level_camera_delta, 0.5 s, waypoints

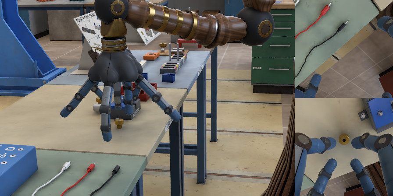R -110 460 1501, 1 100 1, 100 -1 6, 48, tips 0 -34 179, 34 0 179, 0 33 179, -34 0 179. L -86 404 1155, 1 100 0, 24 -1 97, 162, tips 0 91 179, 144 0 160, 0 -91 179, -146 0 158. Base. Camera 1352, -1 29 96, 100 4 0

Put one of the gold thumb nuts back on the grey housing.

R499508501498499501501t500500500i500500500m500500501r500500500 L500500495500500500501t500500500i503500497m500500500r500500500 B500500500
